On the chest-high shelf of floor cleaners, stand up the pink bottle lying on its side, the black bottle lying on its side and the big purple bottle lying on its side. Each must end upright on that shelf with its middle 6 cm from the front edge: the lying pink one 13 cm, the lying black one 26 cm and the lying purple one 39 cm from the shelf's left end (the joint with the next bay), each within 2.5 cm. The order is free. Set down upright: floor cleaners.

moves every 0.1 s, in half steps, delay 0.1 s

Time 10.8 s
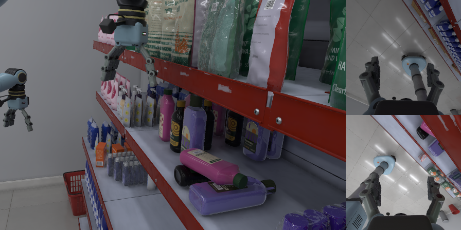C515 R479530431500600500593500463104e466465352 L340610555500600500593500464104e311564482

hold
R499504498 L499504498
R499518498e500518500 L499518498e500518500
R500536500e500536500 L499536498e500536500
R500550500e503550501 L500552500e500548500
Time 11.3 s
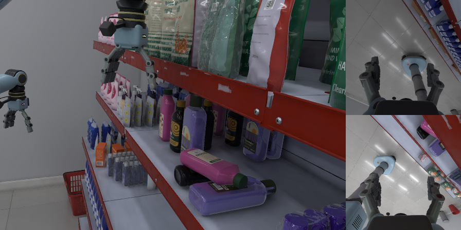C515 R479533430500600500593500463104e466466352 L340612555500600500593500464104e311565482

R500554500e504552500 L501554502e500548500
R499552498e504552498 L500552500e500548500
R499546498e500546500 L499544498e500548500
R499540498e498542501 L499540498e500546500
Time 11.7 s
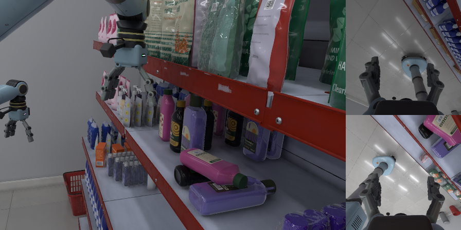C515 R479544431500600500593500463104e467476352 L340623555500600500593500464104e311575482

R497530499e494536501 L500532500e501544502
R498516501e494522501 Le501528502
R500504500 L500502500
hold
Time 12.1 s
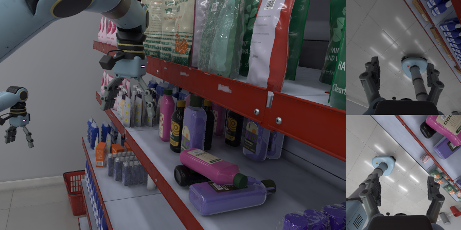C515 R479549431500600500593500463104e466484352 L340628556500600500593500464104e311583482

hold
hold
hold
hold
R503504496500502500500
